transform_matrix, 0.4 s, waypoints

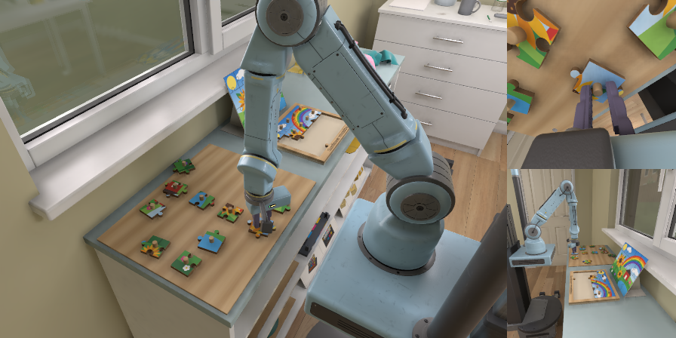R 373 73 831, 0 0 -100, -60 -80 0, 18. Base. Camera 72 604 1504, 40 -67 -63, -86 -51 0
matrix: 0.802 -0.598 0.005 0.373 -0.598 -0.802 -0.001 0.073 0.005 -0.002 -1.000 0.831; gripper: 0.018
base: 0.000 0.000 0.000

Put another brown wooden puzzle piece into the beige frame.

matrix: 0.801 -0.598 0.005 0.372 -0.598 -0.801 -0.002 0.071 0.005 -0.001 -1.000 0.833; gripper: 0.008
